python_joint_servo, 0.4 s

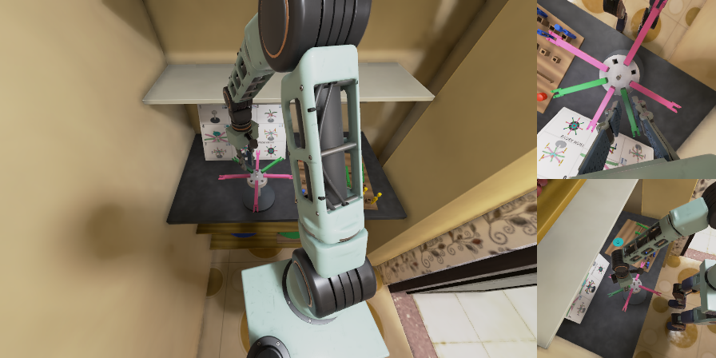R joints -4 29 9 106 -6 46 -16, 499 93 202, 1 0 -100, -54 84 0, 25. Torso joints 425. Camera -7 119 753, 59 -13 -80, -22 -98 0
arm.servo_j([-0.072, 0.499, 0.156, 1.846, -0.106, 0.797, -0.286])
arm.gripper.move(0.025)
torso.move(0.425)

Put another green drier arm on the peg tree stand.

arm.servo_j([0.061, 0.442, 0.121, 1.899, -0.075, 0.796, -0.376])
arm.gripper.move(0.028)
